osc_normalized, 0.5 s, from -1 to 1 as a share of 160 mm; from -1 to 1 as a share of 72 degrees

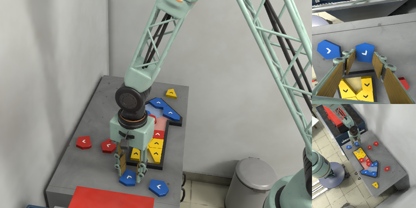R 592 -93 33, 0 0 -100, 97 -25 0, 54. Base. Camera 469 628 886, 6 -80 -60, -99 -14 8

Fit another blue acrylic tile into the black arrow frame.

[0.001, -0.001, 0.112, 0.000, 0.000, 0.000, 0.48, 0.000, 0.000, 0.000]
